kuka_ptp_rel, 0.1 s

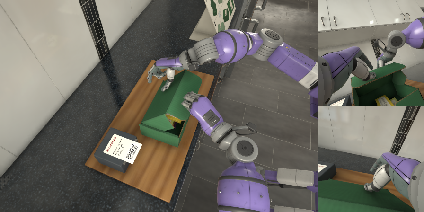R joints 132 28 -82 81 61 -61 74, 706 -35 156, 26 40 -88, 96 -16 21, 29, tips 15 17 124, 15 77 125, 6 44 74, -10 40 66. L joints 123 55 -80 132 8 -48 98, 556 33 209, 66 -54 -52, -57 10 -82, 4, tips 15 -33 125, 16 -61 125, 7 -44 74, -10 -40 66. Torso joints 331. Base. Camera 478 434 732, 25 -53 -81, -92 -39 -4

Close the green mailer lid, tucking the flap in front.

R: PTP_REL {A1 0.02, A2 0.04, A3 0.01, A4 0.22, A5 -0.06, A6 -0.11, A7 0.17}
R: GRIP(33.2)
L: PTP_REL {A1 -0.99, A2 0.01, A3 0.04, A4 0.05, A5 -1.11, A6 0.08, A7 0.27}
L: GRIP(5.4)
